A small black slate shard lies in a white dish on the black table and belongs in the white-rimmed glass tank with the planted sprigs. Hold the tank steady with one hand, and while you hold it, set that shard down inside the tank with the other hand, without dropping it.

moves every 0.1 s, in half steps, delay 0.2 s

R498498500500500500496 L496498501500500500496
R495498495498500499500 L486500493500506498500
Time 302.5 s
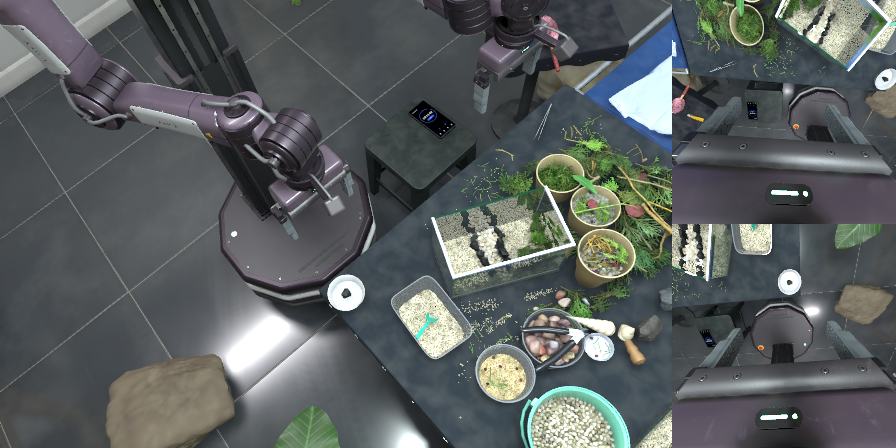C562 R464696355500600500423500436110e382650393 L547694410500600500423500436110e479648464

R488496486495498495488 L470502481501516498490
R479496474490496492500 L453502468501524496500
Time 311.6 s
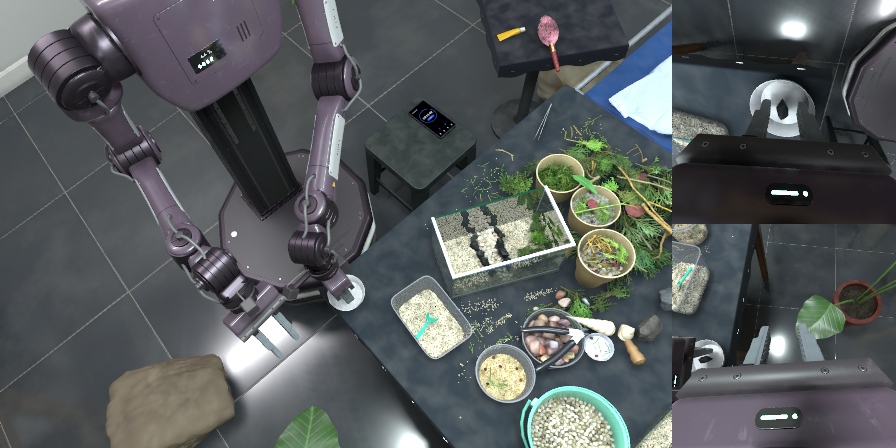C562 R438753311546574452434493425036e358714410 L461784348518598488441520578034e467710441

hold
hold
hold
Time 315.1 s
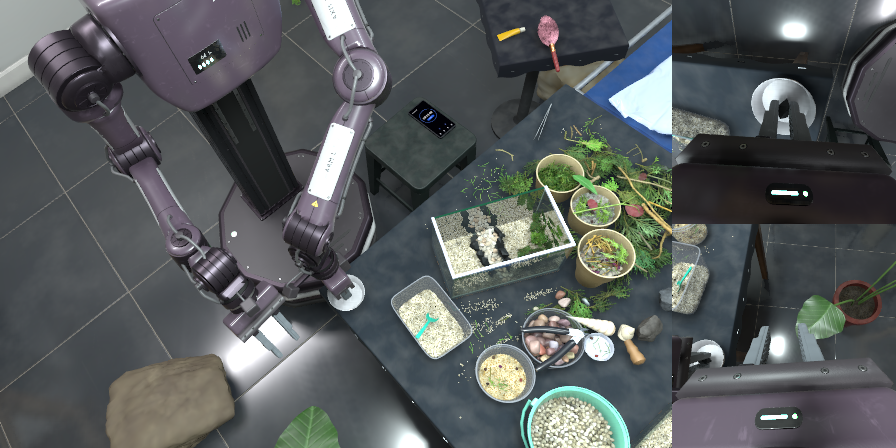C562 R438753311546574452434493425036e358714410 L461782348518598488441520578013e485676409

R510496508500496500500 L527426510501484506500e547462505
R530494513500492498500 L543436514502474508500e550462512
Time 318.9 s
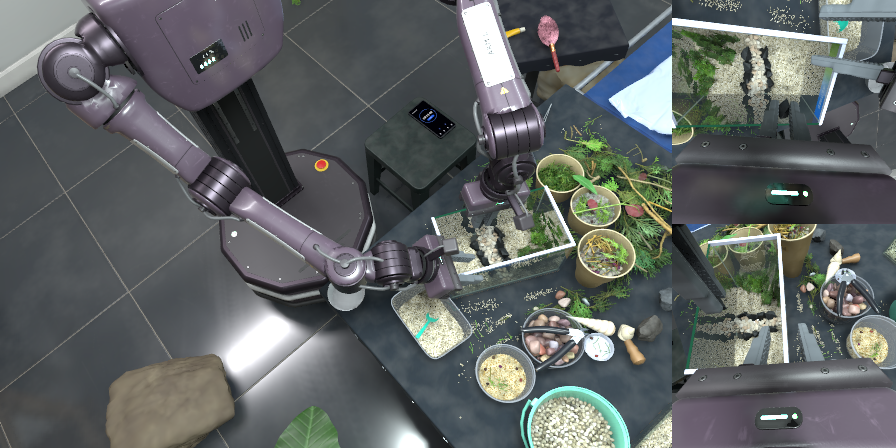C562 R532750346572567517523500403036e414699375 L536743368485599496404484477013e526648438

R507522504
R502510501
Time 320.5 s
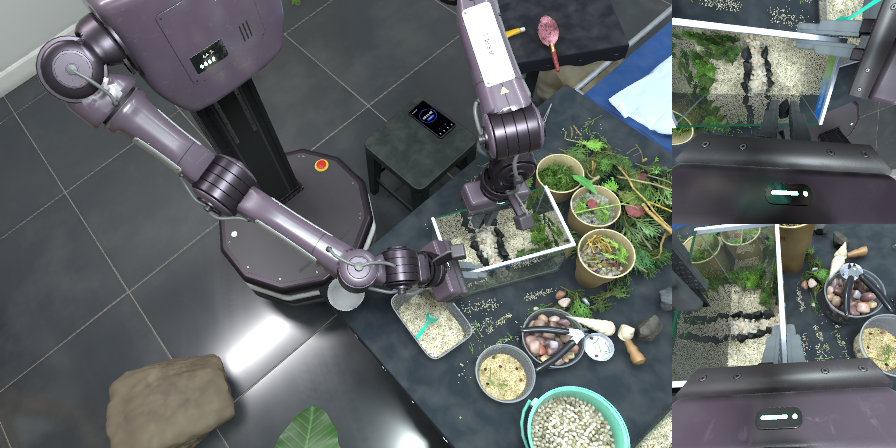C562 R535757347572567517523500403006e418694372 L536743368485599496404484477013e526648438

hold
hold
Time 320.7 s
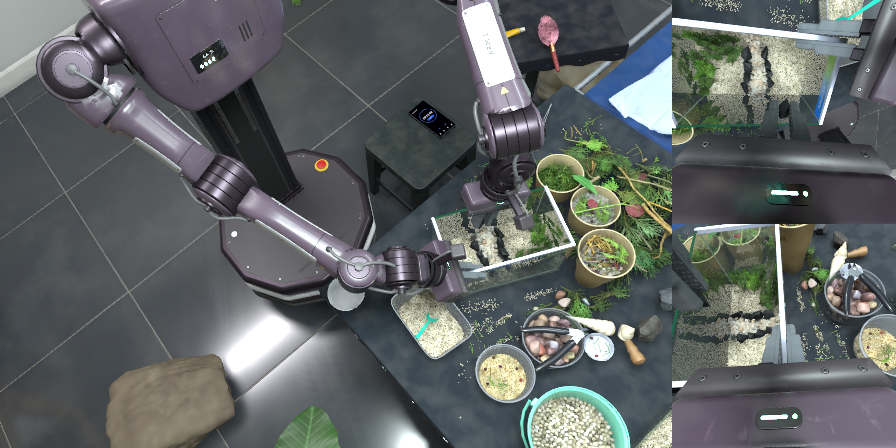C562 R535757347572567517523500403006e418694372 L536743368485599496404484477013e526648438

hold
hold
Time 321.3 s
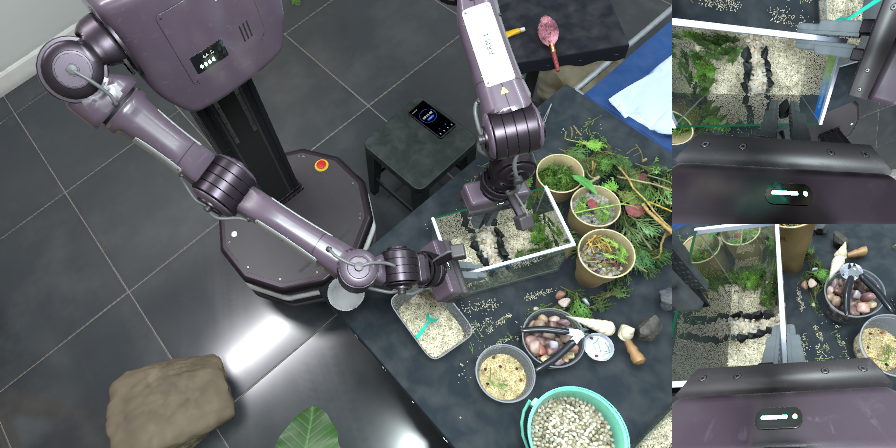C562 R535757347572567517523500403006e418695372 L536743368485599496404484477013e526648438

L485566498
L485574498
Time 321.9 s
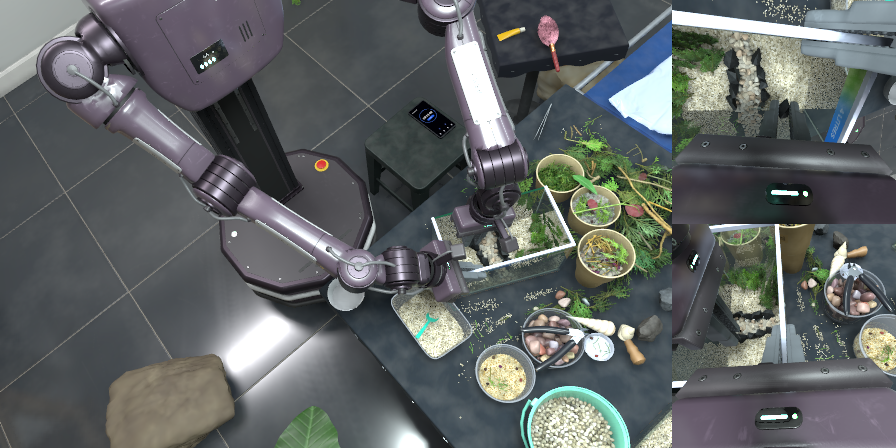C562 R535757347572567517523500403006e418695373 L532766367485599497404484477013e521659432

L488548501
L490542502
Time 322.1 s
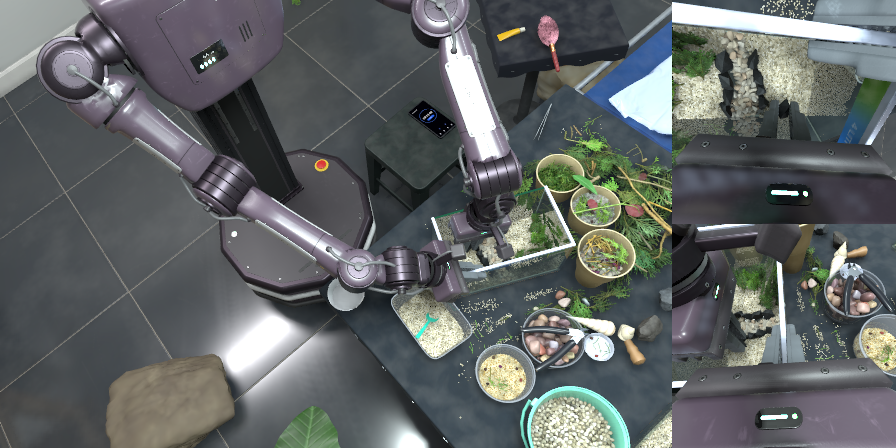C562 R535757347572567517523500403006e418695373 L531771367485599497404484477013e518664430

L492536500
L496528501
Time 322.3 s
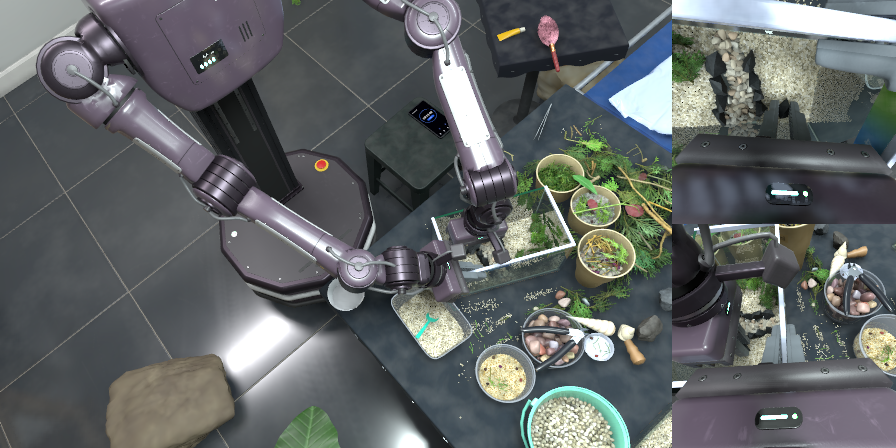C562 R535757347572567517523500403006e418695373 L530777367485599496404484477013e515667428

L497518503
L497506503
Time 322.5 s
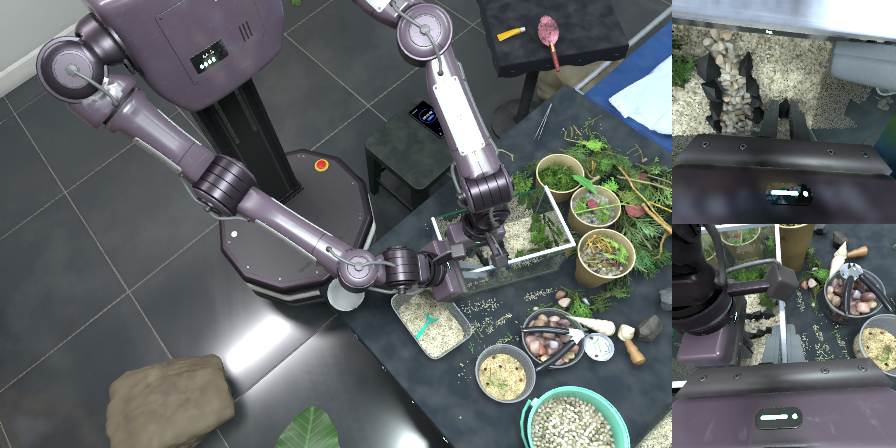C562 R535757347572567517523500403006e418695373 L529782366485599496404484477013e511671425

hold
hold
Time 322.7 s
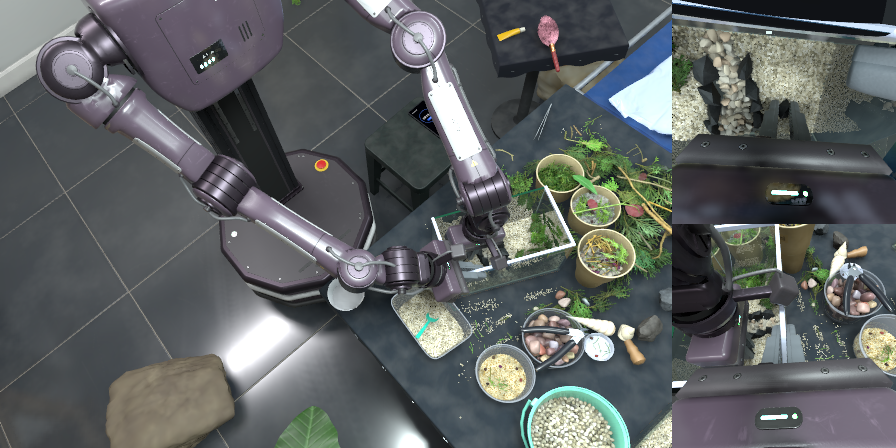C562 R535757347572567517523500403006e418695373 L530783366485599496404484477013e509673424

hold
hold
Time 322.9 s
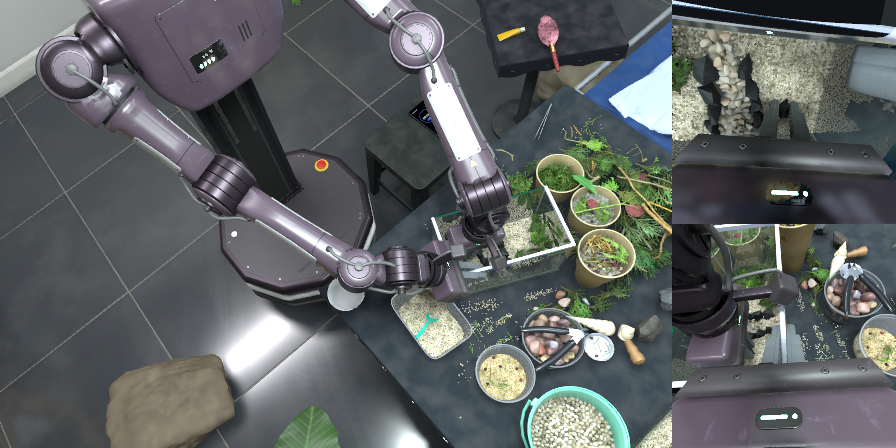C562 R535757347572567517523500403006e419694372 L530783366485599496404484477013e508673423

hold
hold
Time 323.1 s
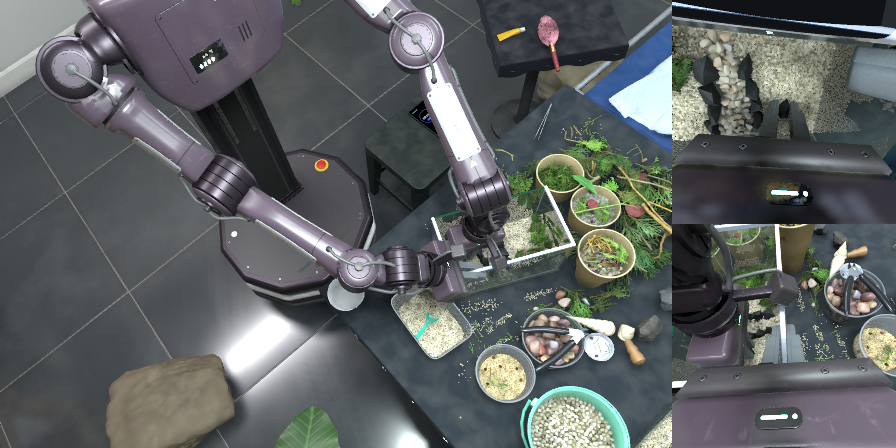C562 R535757347572567517523500403006e419694372 L530783366485599496404484477013e508673423

hold
hold
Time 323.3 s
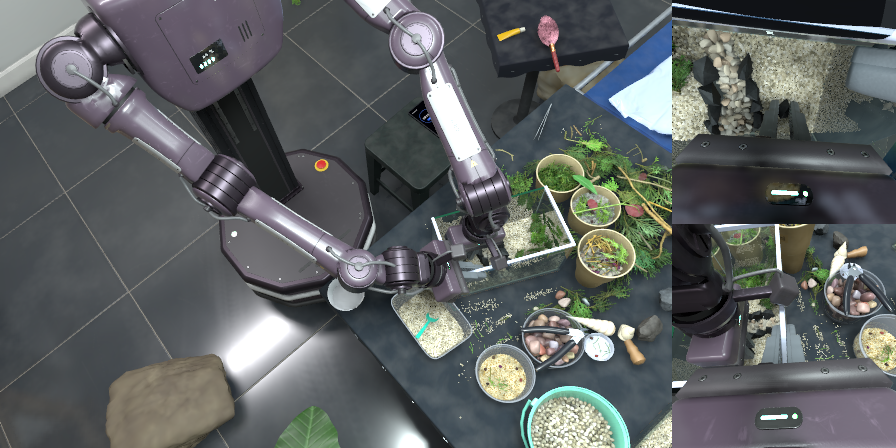C562 R535757347572567517523500403006e419694372 L530783366485599496404484477013e508673423

hold
hold
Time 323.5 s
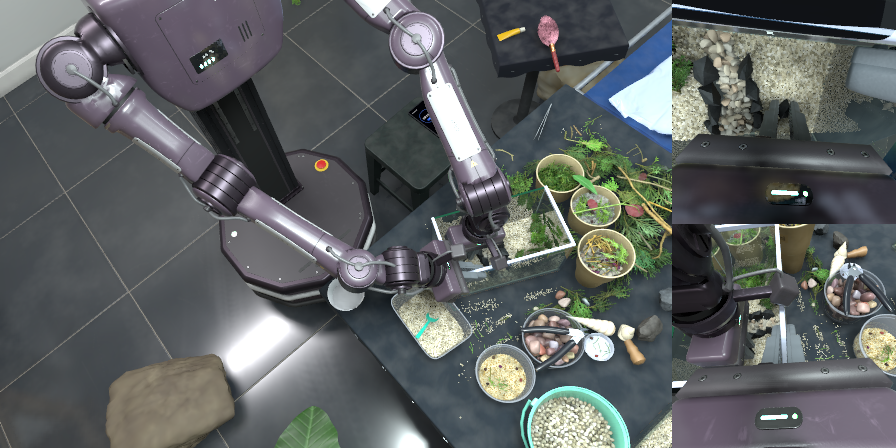C562 R535757347572567517523500403006e419694372 L530783366485599496404484477013e508673423

hold
hold
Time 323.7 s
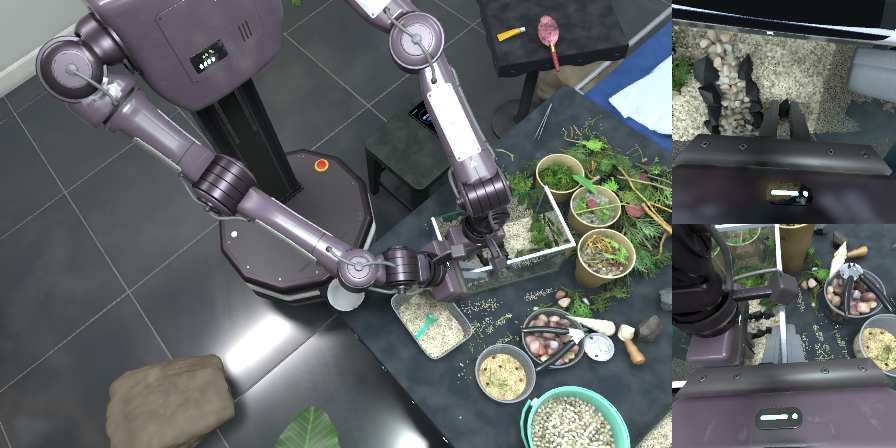C562 R535757347572567517523500403006e419694372 L530783366485599496404484477013e508673423

hold
hold
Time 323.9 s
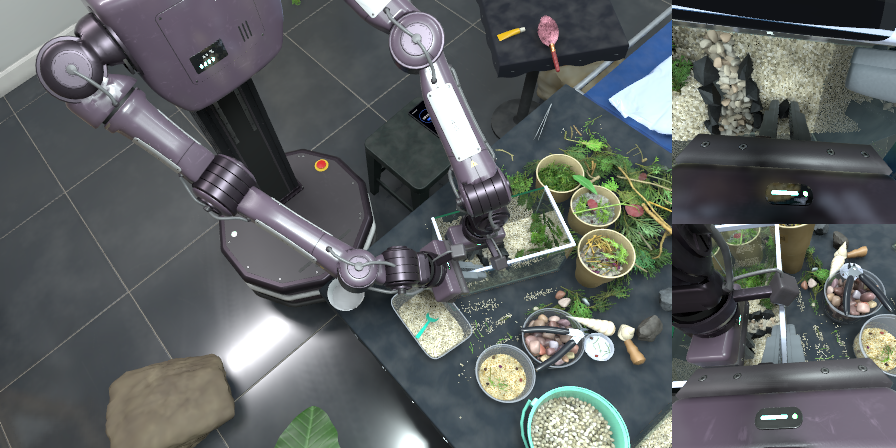C562 R535757347572567517523500403006e419694372 L530783366485599496404484477013e508673423

hold
hold
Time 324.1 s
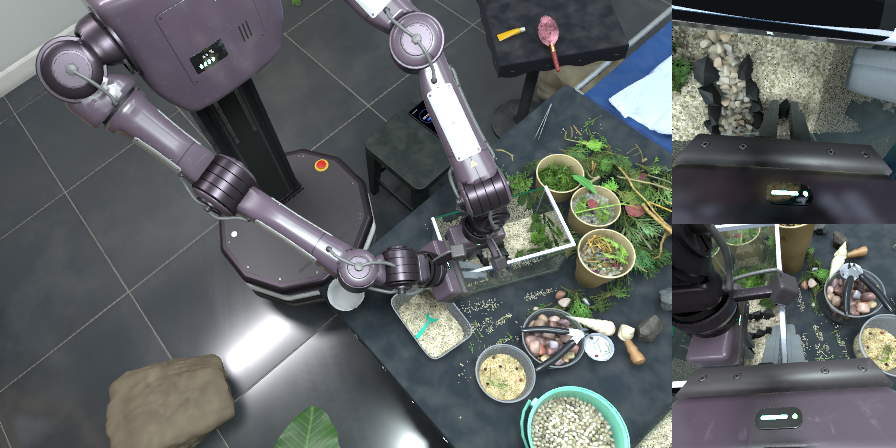C562 R535757347572567517523500403006e419694372 L530783366485599496404484477013e508673423

L495502505
hold
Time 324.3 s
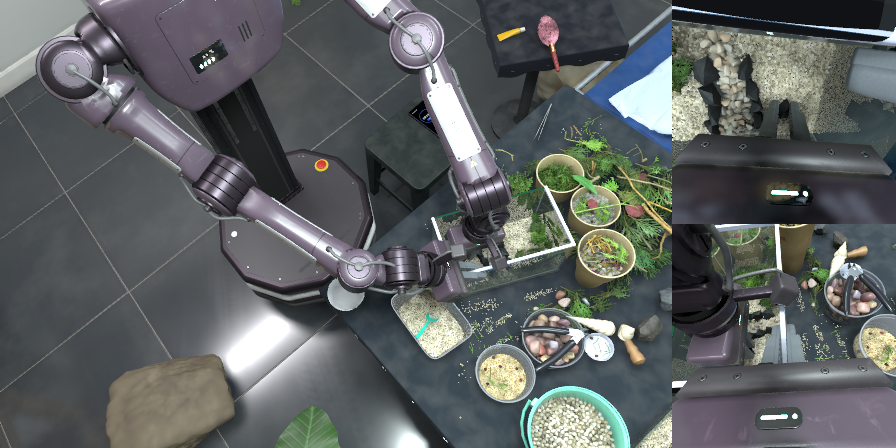C562 R535757347572567517523500403006e419694372 L530783366485599496404484477013e508673423

hold
L497496503
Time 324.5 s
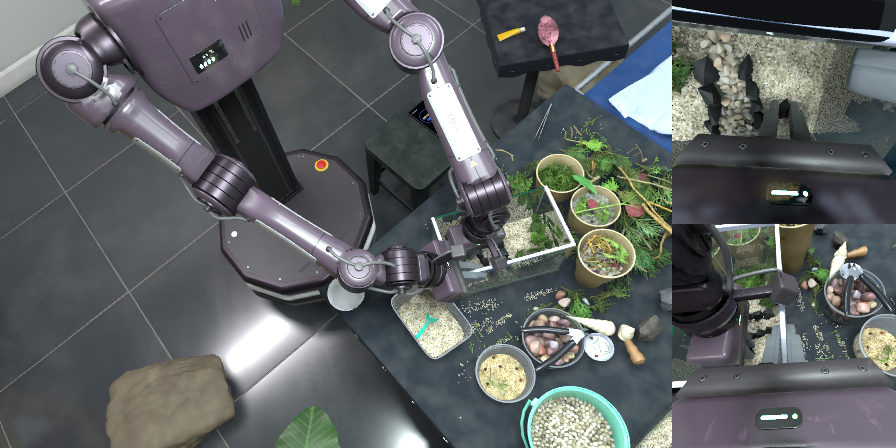C562 R535757347572567517523500403006e419694372 L530783366485599496404484477013e508673423

hold
hold
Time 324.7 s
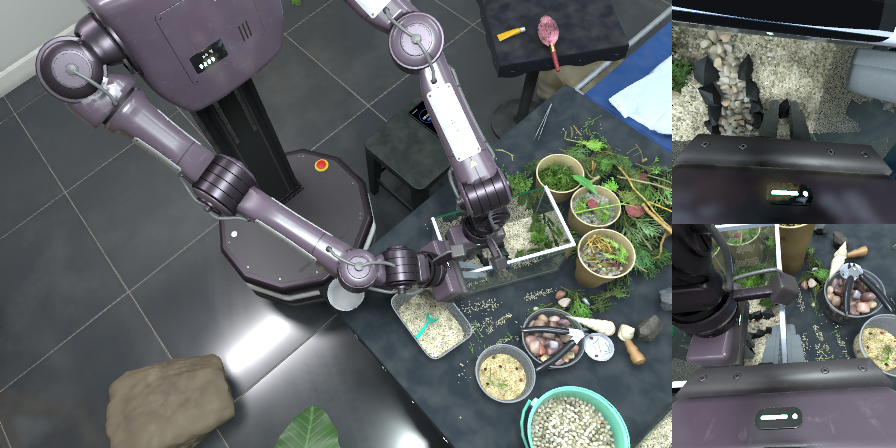C562 R535757347572567517523500403006e419694372 L530783366485599496404484477013e508673423

hold
L495496503500500500511
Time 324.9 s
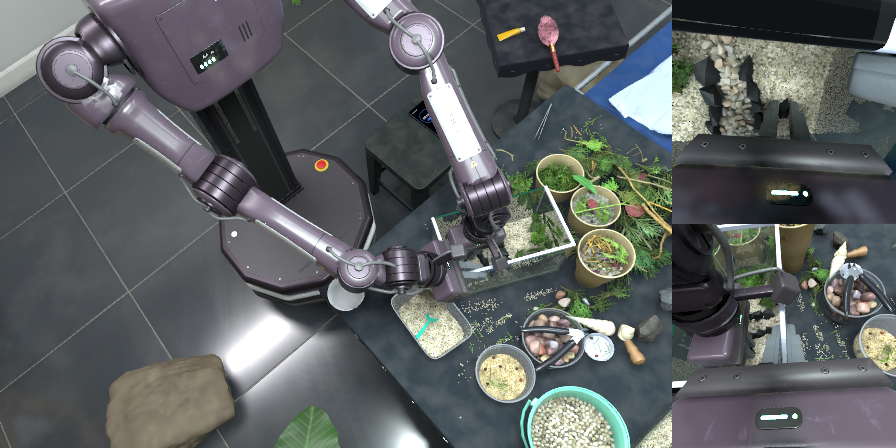C562 R535757347572567517523500403006e418695373 L530783366485599496404484477013e508673423

hold
hold
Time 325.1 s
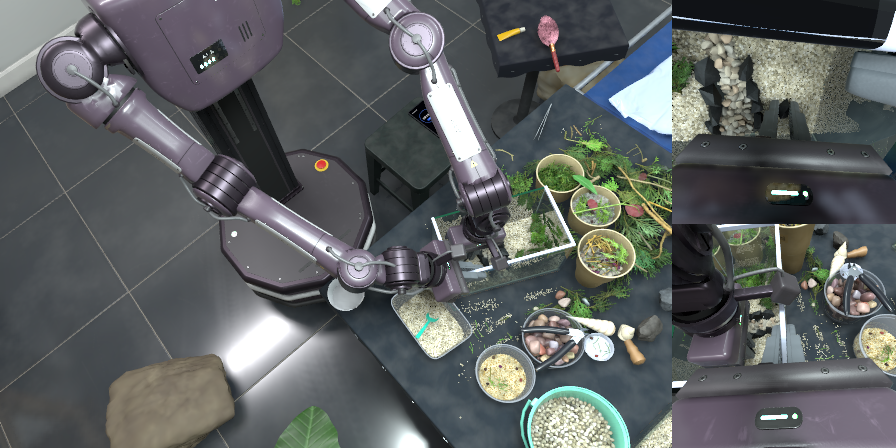C562 R535757347572567517523500403006e418695372 L530783366485599496404484477013e508673423

hold
hold
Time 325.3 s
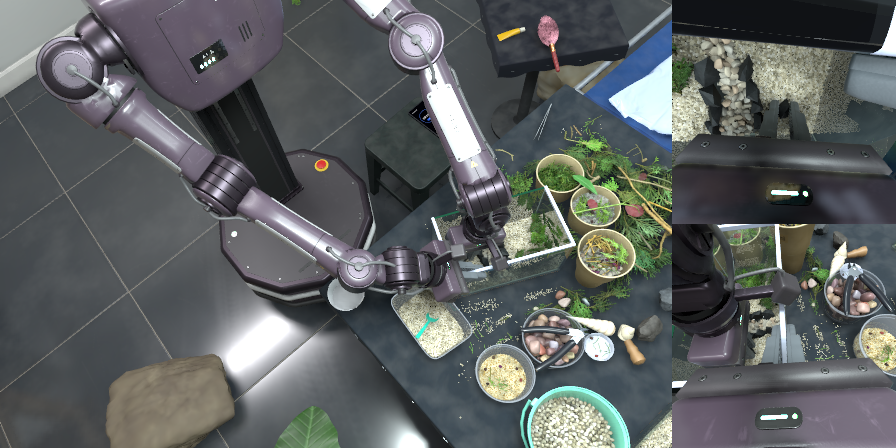C562 R535757347572567517523500403006e418695373 L530783366485599496404484477020e508673423

L495488505
L494474508
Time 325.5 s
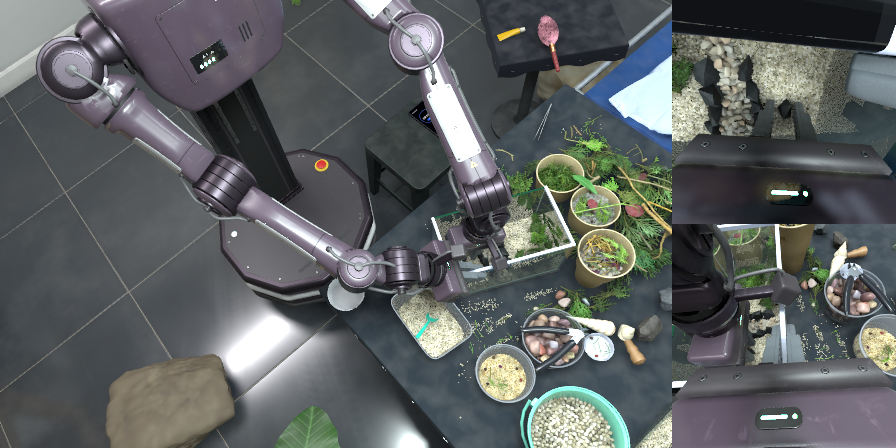C562 R535757347572567517523500403006e418695373 L530783366485599496404484477024e508673423

L499452506
R496496501500500500530 L503432505
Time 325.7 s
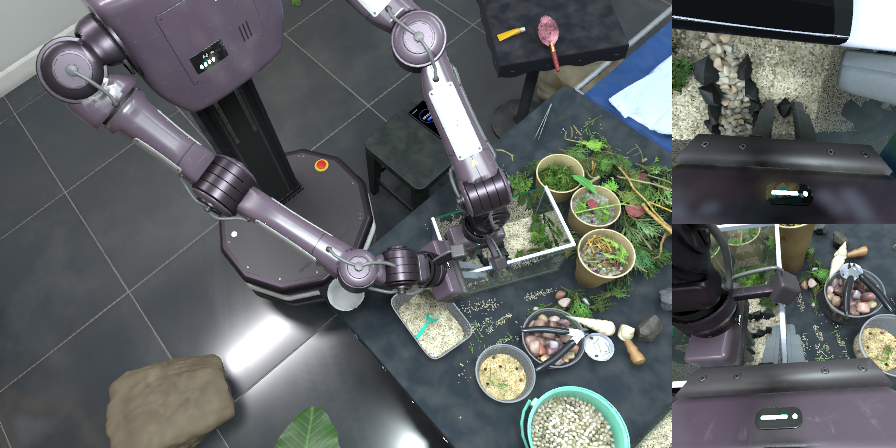C562 R535757347572567517523500403006e418695373 L530782366485599496404484477024e509672424

L510418506498500500500
L514408507496500499503
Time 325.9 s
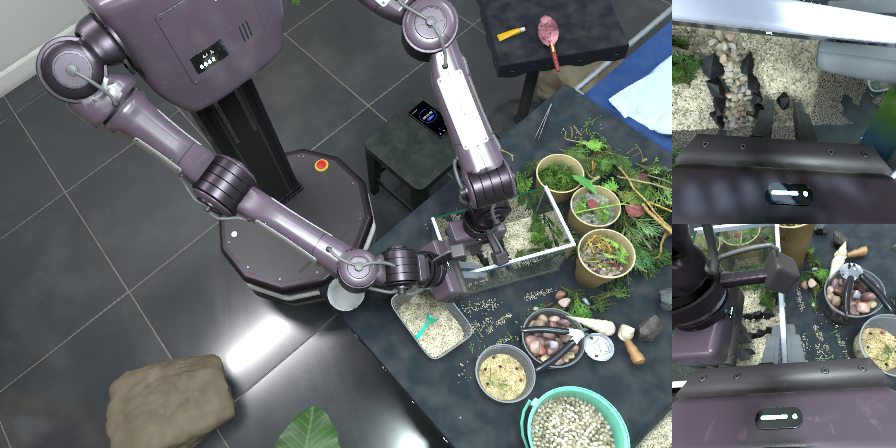C562 R535757347572567517523500403006e418694372 L530776366485599496404485477024e514669427

L518402506493500498500
R494498501 L520400507493498498532e533448543
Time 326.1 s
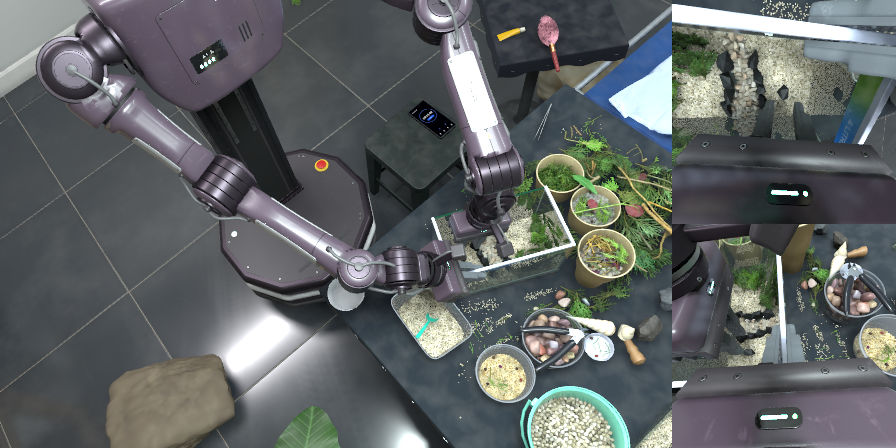C562 R535757347572567517523500403006e418694372 L531769367485599495404484477024e519664432

L522404515489498497500e534450555
L525408527484498492540e538456577
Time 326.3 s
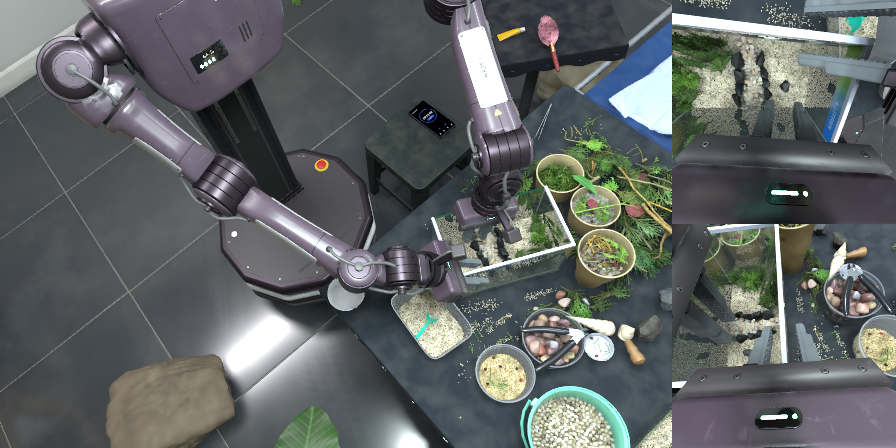C562 R535757346572567517523500403030e418694372 L533759367486599493404485477024e524658437

R492486502 L525420535481498488540
R486470501500500500505 L524436539480498486540
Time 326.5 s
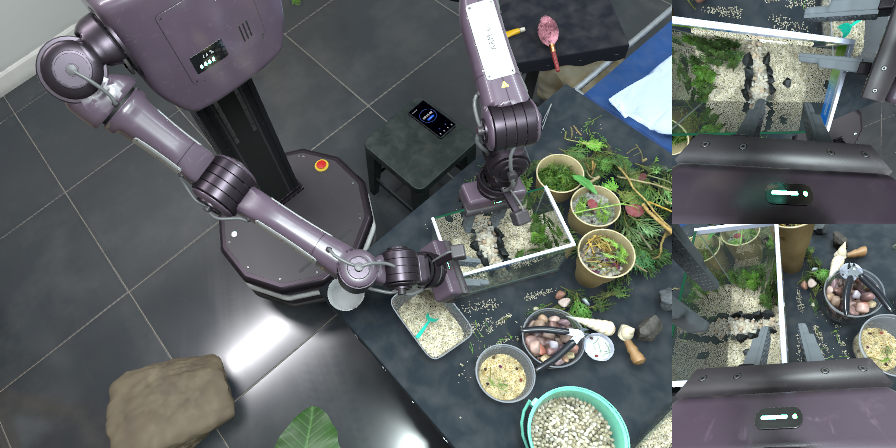C562 R535757346572567517523500403036e418694372 L537745369489598487404486477055e529652444

R479454497 L518450533483498488533
R472446495500500500537 L512466524487498491500
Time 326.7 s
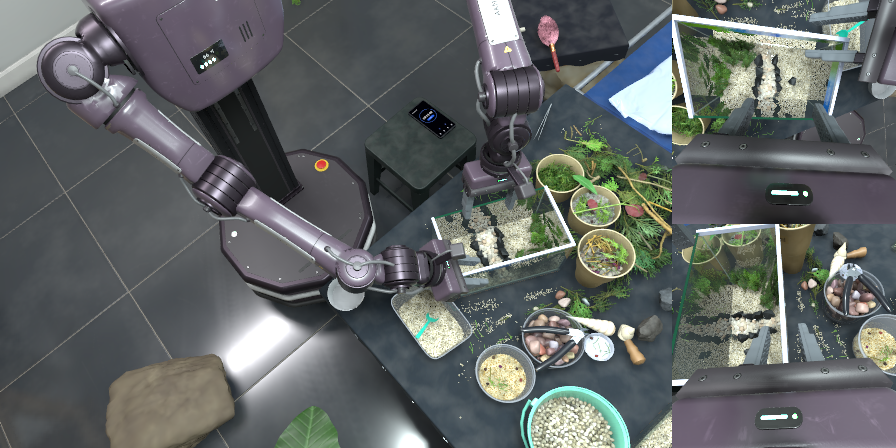C562 R535756347572567517523500403036e418695373 L539739372493598481403488477077e532648456

R458444490 L505480511
R443446485502500500540 L501492504
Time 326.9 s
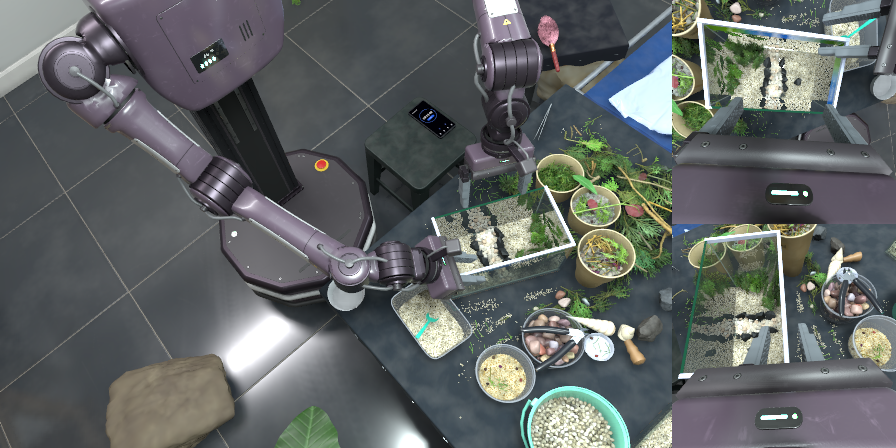C562 R532750346572567517523500403036e415698374 L542733377499596473403492477110e534646465

R439454486502500500540 L498498500500500500500
R444460489500500500540
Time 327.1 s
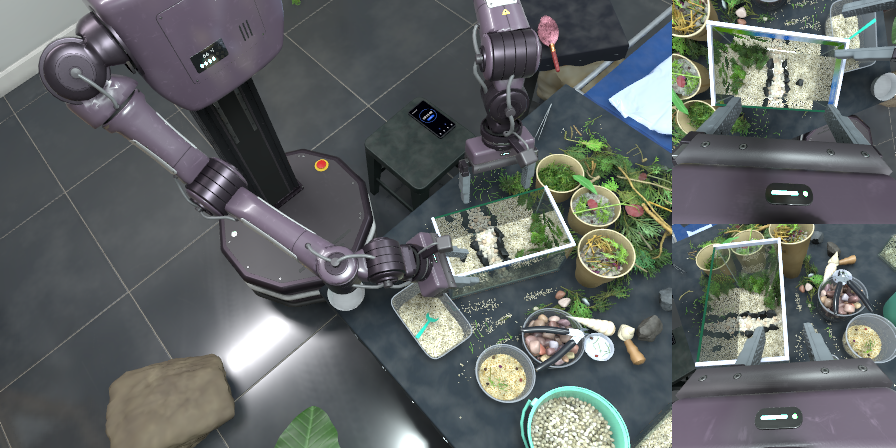C562 R529745345572567517523500403050e412701375 L543731378500596472403493477110e534646469

R455470493500500500531
R468478494
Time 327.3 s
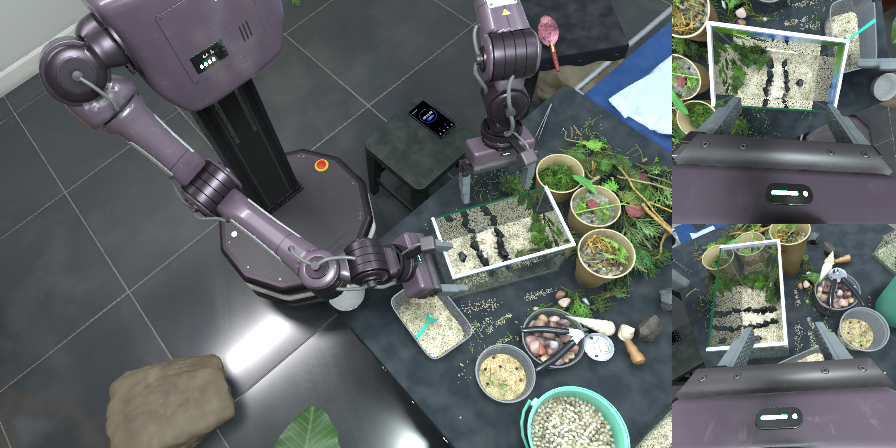C562 R522740343572567517523500403079e408704377 L543731378500596472403493477110e534646469

R481488497
hold
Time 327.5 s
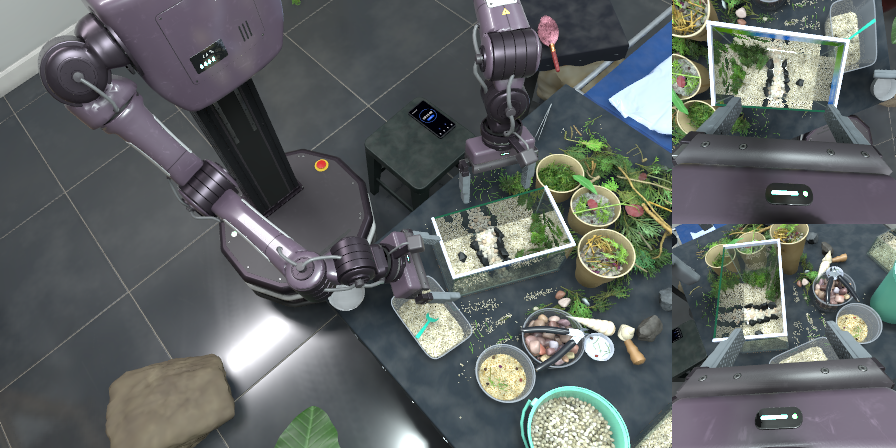C562 R516736342572567516522500403110e406705378 L543731378500596472403493477110e534646469

hold
hold
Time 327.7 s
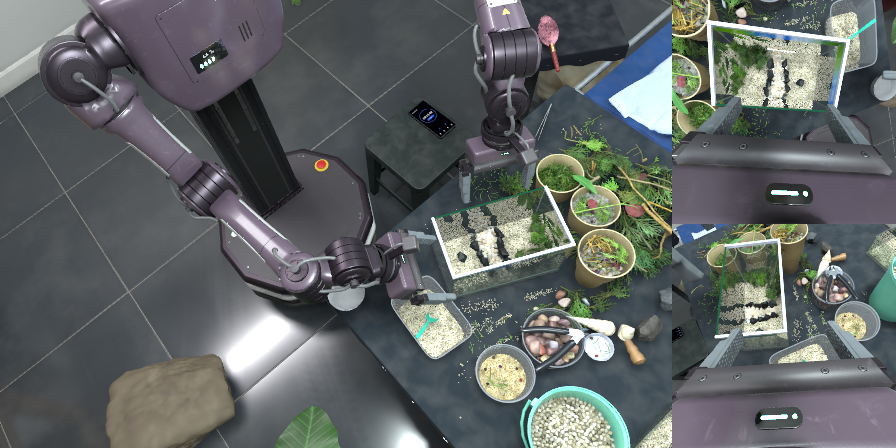C562 R515735342572567517523500403110e406706378 L543731378500596472403493477110e534646469

hold
hold
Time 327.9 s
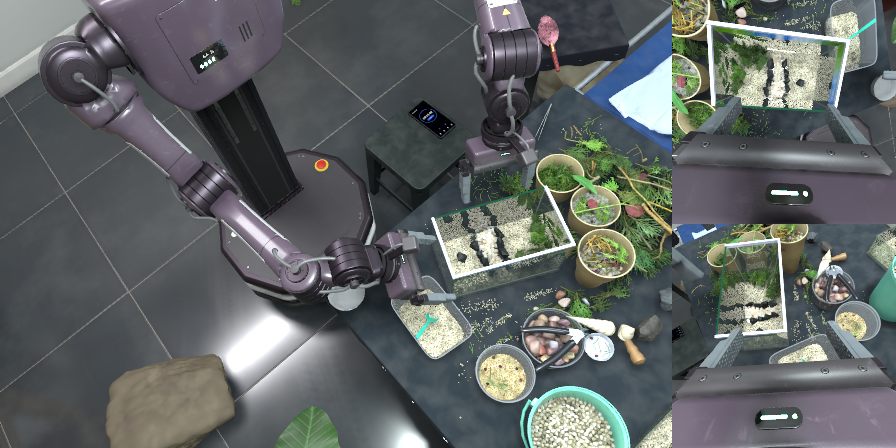C562 R515735342572567517523500403110e406705378 L543731378500596472403493477110e534646469

hold
L495498497
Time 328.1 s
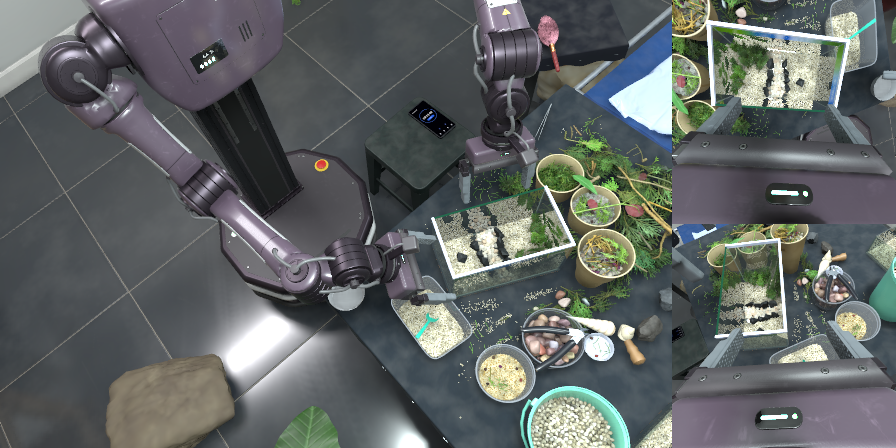C562 R515735342572567517523500403110e406705378 L543731378500596472403493477110e534646469

hold
hold
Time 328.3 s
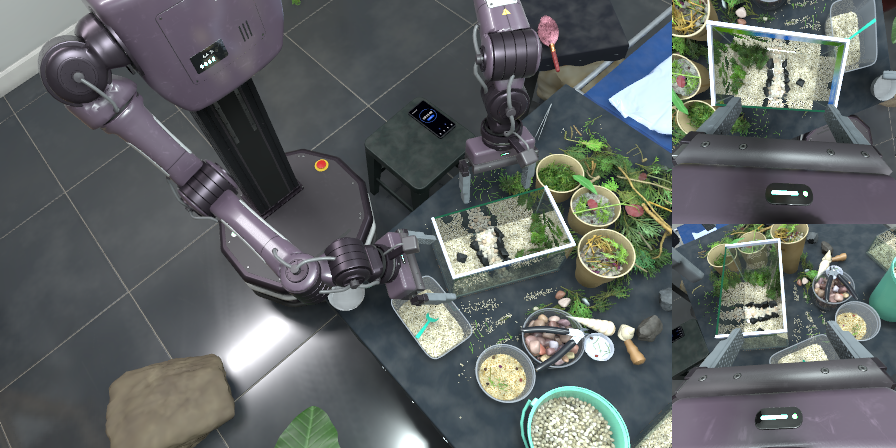C562 R515735342572567517523500403110e406705378 L543731378500596472403493477110e534646469

L496496501
hold
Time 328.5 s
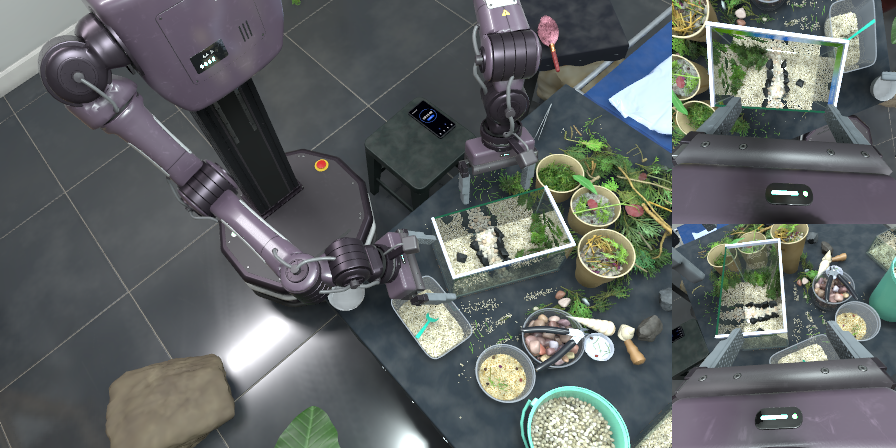C562 R515735342572567517523500403110e406705378 L543731378500596472403493477110e534646469

hold
hold
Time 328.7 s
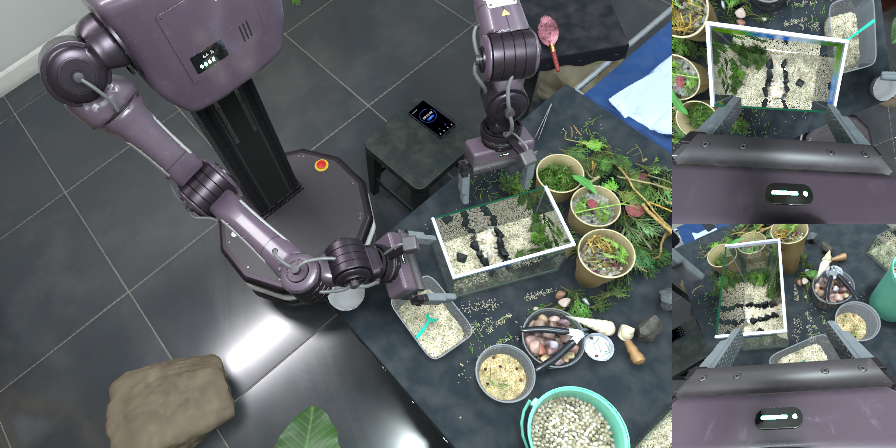C562 R515735342572567517523500403110e406705378 L542731378500596472403493477110e534646469

hold
hold
